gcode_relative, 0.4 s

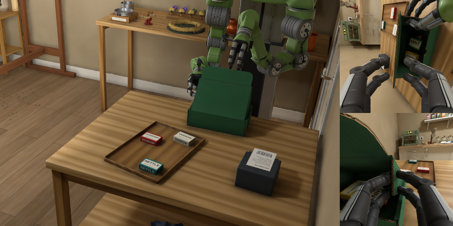R 627 -110 112, 95 29 -8, 29 -96 -5, 0, tips 18 -7 146, 18 6 145, -18 7 145, -18 -5 147. L 540 10 223, 82 2 -58, -57 -9 -82, 28, tips 18 22 147, 18 -22 147, -18 -22 147, -18 22 147. Base. Camera 2108 322 808, -83 -31 -46, -37 93 5

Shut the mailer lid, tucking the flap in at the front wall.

T2 G91 G1 X20.6 Y-4.3 Z-11.2 A3.1 B0.9 C-1.9 S28.1
